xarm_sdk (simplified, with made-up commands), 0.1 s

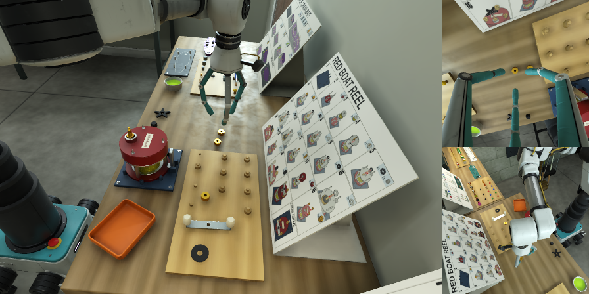R 644 159 76, 0 0 -100, -74 -67 0, 54, tips 0 -34 200, 29 17 200, -29 17 199. Base. Camera 662 -470 530, -2 73 -68, 99 8 6
arm.set_servo_cartesian([644.0, 159.2, 76.2, -179.9, -0.1, -47.6])
arm.set_gripper_position(264)
arm.move_thumb(0.0, -34.2, 199.6)
arm.move_index(28.7, 16.5, 199.9)
arm.move_middle(-28.9, 16.8, 199.4)
base.move(0.0, 0.0, 0.0)

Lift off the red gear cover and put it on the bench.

arm.set_servo_cartesian([625.5, 142.0, 141.4, -179.9, 0.0, -43.1])
arm.set_gripper_position(411)
arm.move_thumb(0.0, -50.3, 199.6)
arm.move_index(43.7, 25.5, 199.9)
arm.move_middle(-43.9, 25.7, 199.4)
base.move(0.0, 0.1, 0.0)
